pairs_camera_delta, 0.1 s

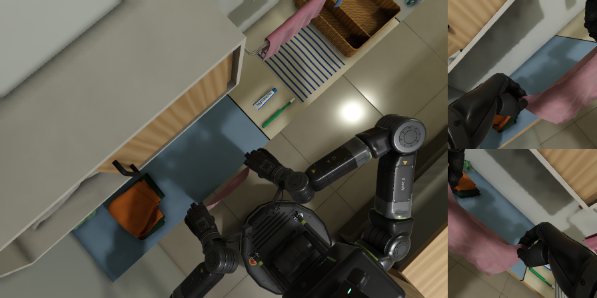R 98 57 996, -11 3 99, -76 -64 -7, 0, tips 16 45 121, 21 57 125, 4 58 125, -13 53 122, -27 56 109. L -70 205 977, -9 1 100, 57 82 4, 0, tips 15 -45 123, 21 -55 126, 3 -52 125, -13 -48 122, -27 -50 109. Base. Camera 1179, 0 -12 -99

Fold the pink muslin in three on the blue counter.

R: position x=-14 y=-14 z=+11 rotation rx=+0.0 ry=+0.1 rz=+0.0 thumb thumb_x=+0 thumb_y=+4 thumb_z=-1 index index_x=+0 index_y=-6 index_z=-2 middle middle_x=+0 middle_y=-2 middle_z=-1 little little_x=+0 little_y=+0 little_z=+0 | L: position x=-15 y=-14 z=+12 rotation rx=+0.1 ry=+0.0 rz=+0.0 thumb thumb_x=+1 thumb_y=-9 thumb_z=-3 index index_x=-1 index_y=+9 index_z=-3 middle middle_x=+0 middle_y=+3 middle_z=-1 ring ring_x=+0 ring_y=+0 ring_z=+0 little little_x=+0 little_y=+0 little_z=+0 | base forward=+0 left=+0 turn_left=+0.0
